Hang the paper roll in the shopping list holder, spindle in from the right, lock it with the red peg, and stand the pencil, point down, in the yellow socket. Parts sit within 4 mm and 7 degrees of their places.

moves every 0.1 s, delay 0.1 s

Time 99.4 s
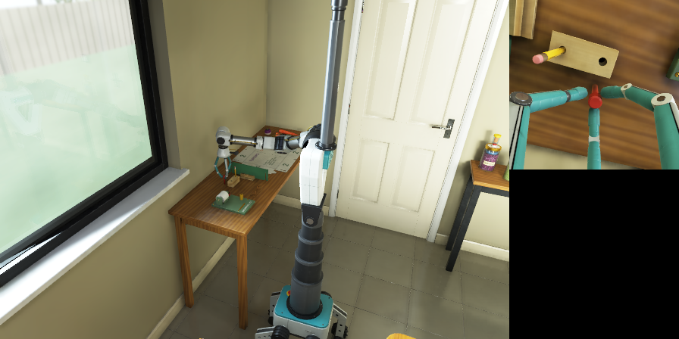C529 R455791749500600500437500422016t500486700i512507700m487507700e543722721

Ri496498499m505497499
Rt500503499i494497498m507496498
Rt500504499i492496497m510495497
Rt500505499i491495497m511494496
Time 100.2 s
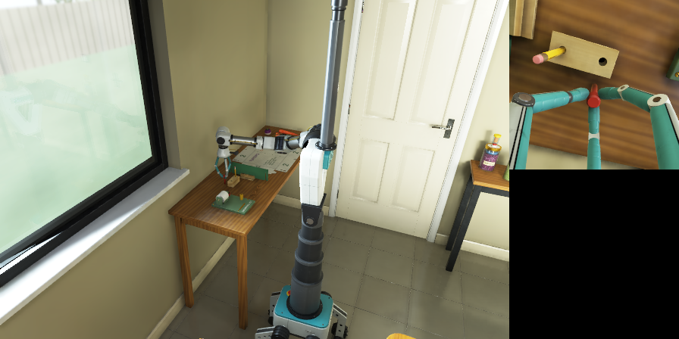C529 R455791749500600500437500422013t500486700i511506700m489506700e543722721

R500491498500499500500
R500484496500497500500
R496477487500492500500
R493477476500487500500
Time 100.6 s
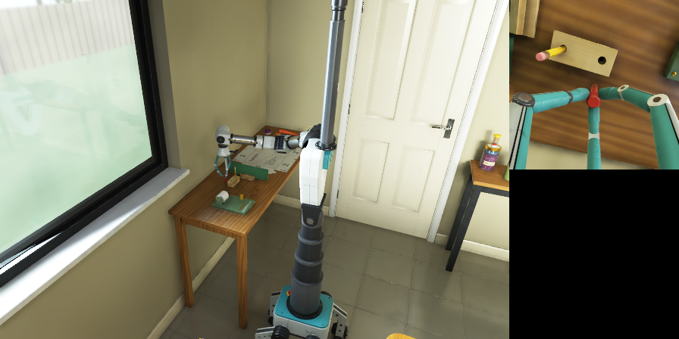C529 R455788748500600500439500421013t500486700i511506700m489506700e543722721

R488480463500483500500
R487486455500480500500
R492490449500479500500
R501492447500478500500
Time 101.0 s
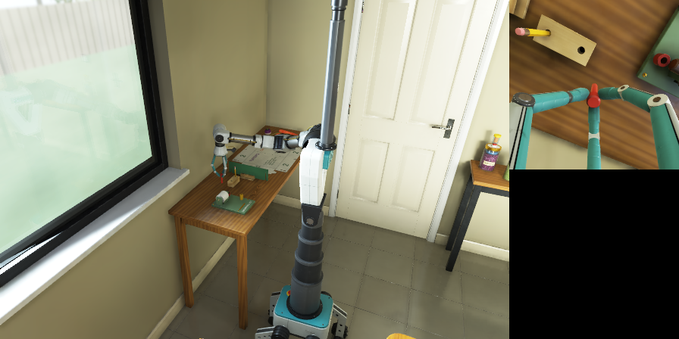C529 R450782734500600501459500409013t500486700i511506700m489506700e541721720

R514493449500478500500
R524493454499478500500
R530495461499480500500
R529497467499483500500
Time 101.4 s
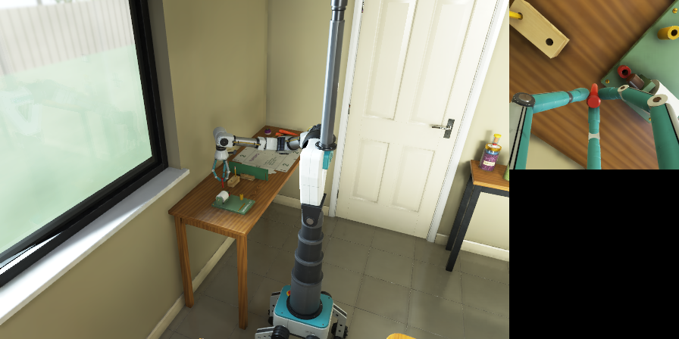C529 R456780718499600500483500401013t500486700i511506700m489506700e547724722

R524501475499488499500
R517503482499492499500
R510503490
hold
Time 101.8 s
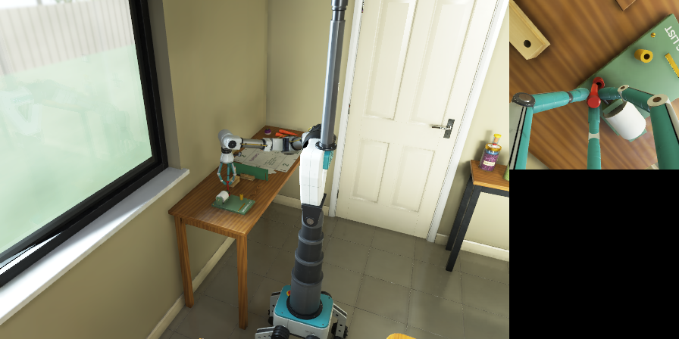C529 R463781711500600500495500400013t500486700i511506700m489506700e553725723

hold
hold
hold
R500498497501500500500
R499499495502500501500
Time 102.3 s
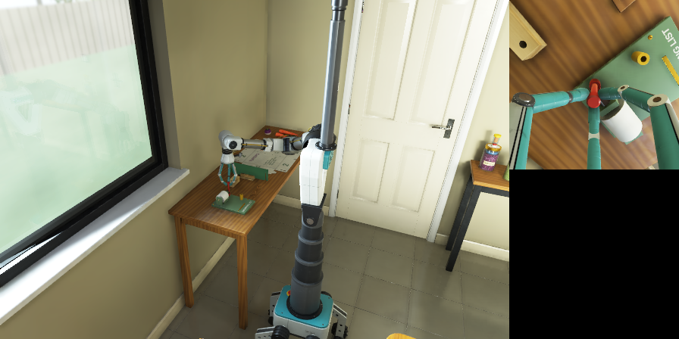C529 R463781711500600500495500400013t500486700i511506700m489506700e553725723

R498501493503500501500
R499503494503500501500
R500505497
R501506499
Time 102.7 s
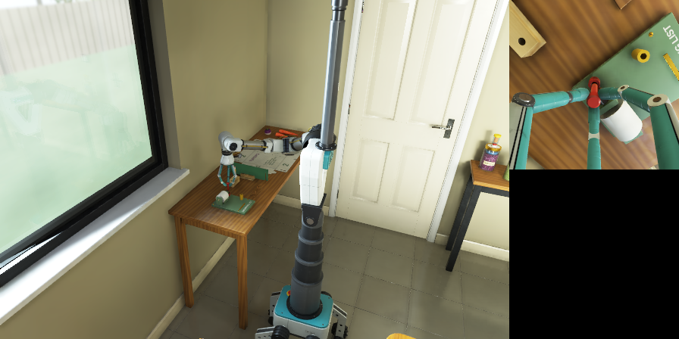C529 R463782710499600503495503400013t500486700i511506700m489506700e553726722

R501506499
R500505499
R500505499
R500505499
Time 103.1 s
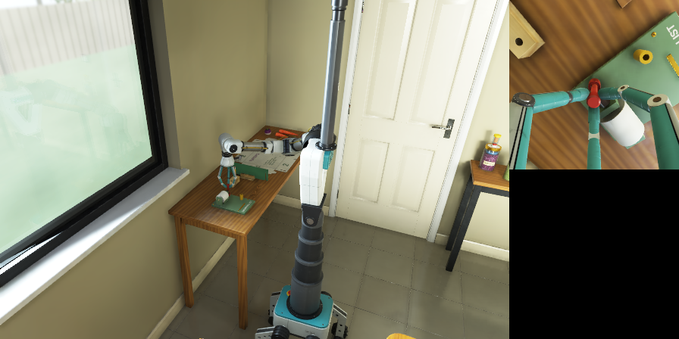C529 R463785710499600503495503400013t500486700i511506700m489506700e553727722

R501506499
R501506498
R501505498
hold
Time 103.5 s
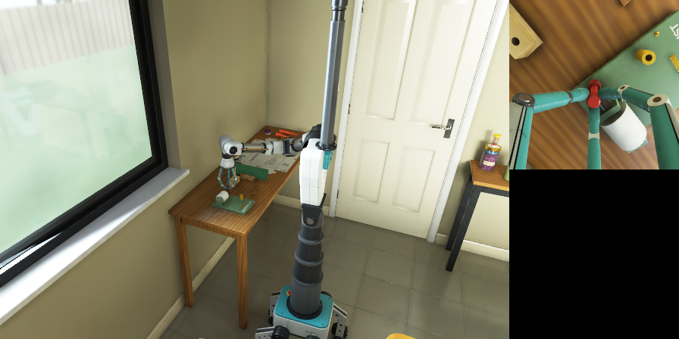C529 R463787710499600503495503400013t500486700i511506700m489506700e553728722

hold
hold
Rt500494500i506503500m494503500
Rt500496499i505503499m495503499
Rt500496498
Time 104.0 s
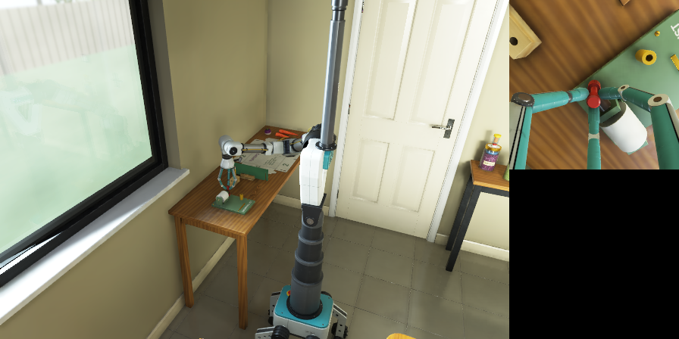C529 R463787710499600503495503400020t500482699i514508700m486508700e553728722

Rt500494500i506504500m494504500
R501499499
Rt500497501i503502500m497502500
hold
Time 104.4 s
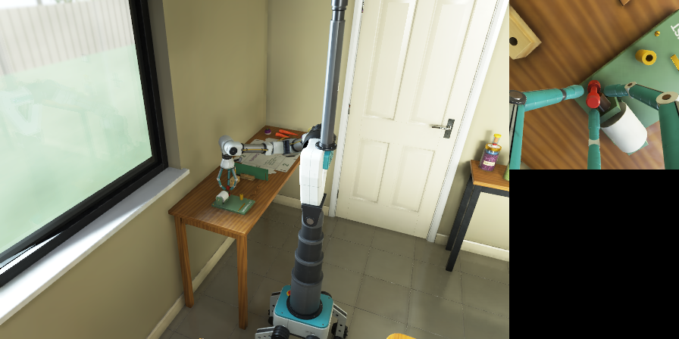C529 R463788710499600503495503400033t500477699i520511699m480511700e553728722

hold
hold
hold
hold
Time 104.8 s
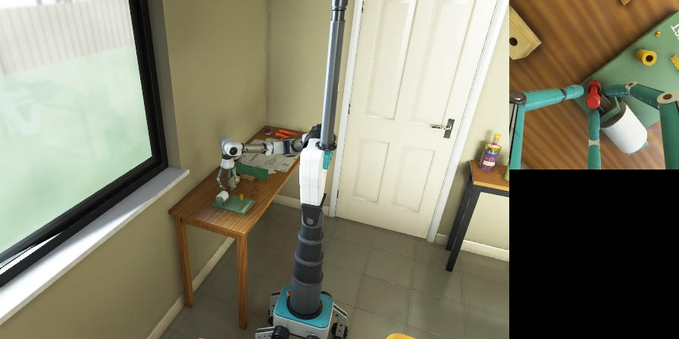C529 R463788710499600503495503400032t500478699i520511699m480511699e553728722

hold
hold
R500491499t500499500
R501484501500499500500
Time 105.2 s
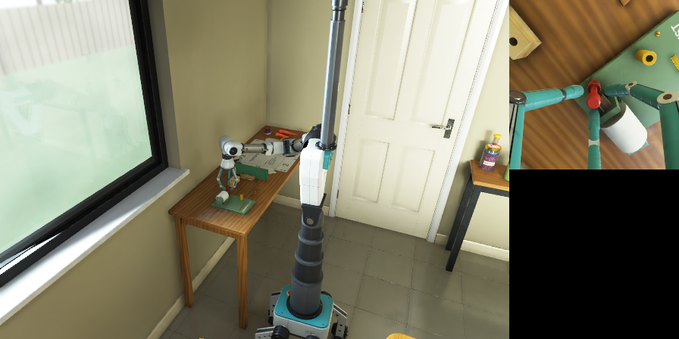C529 R463787710499600503495503400032t500477699i520511699m480511699e553728722

R502477509499496500500
R504475518499492499500
R505476529498489499500
R507479538498487499500
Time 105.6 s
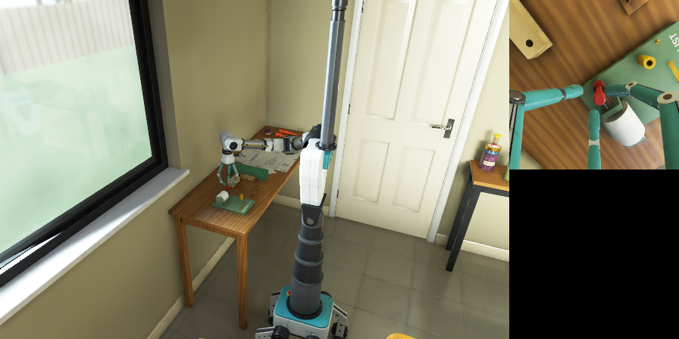C529 R464780715499600502503502400033t500477699i520511699m480511699e554723724

R509483547498485499500
R510484554498484499500
R510486558497483499500
R510487559497483499500
